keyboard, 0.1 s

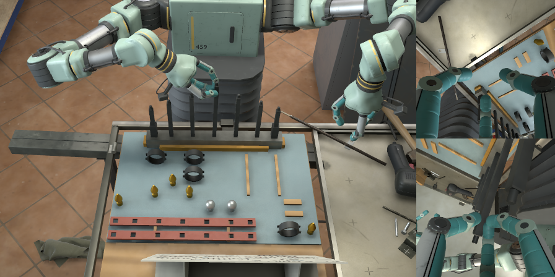R 17 923 944, 76 64 4, 1 -8 100, 5, tips 0 -16 145, 7 5 143, -2 6 145. L 373 912 795, -1 100 0, -9 0 -100, 46, tips 0 31 147, 27 -15 147, -27 -15 146. Base. Camera 1186, 0 77 64, 100 0 0

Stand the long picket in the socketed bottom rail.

R> f5 w1 l1 z17
